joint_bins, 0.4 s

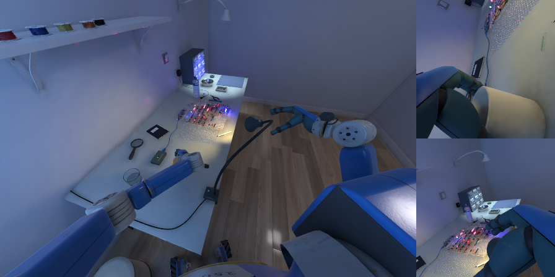R joints -8 36 38 128 69 -68 47, 479 -380 408, 47 69 -54, 86 -49 12, 96, tips 15 -12 123, 21 106 124, 4 106 125. L joints 47 7 -65 64 -6 -83 68, 621 14 77, 13 42 -90, -98 -6 -17, 96, tips 15 10 123, 21 -103 125, 4 -104 125. Torso joints 700. Base. Camera 132 -23 743, 68 -18 -71, -26 -97 0

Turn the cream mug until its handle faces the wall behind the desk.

128 128 128 128 128 128 128 255 128 128 128 128 128 128 128 128 128 129 129 126 128 130 128 129 227 128 121 129 128 133 128 128 132 128 128 128 128 128
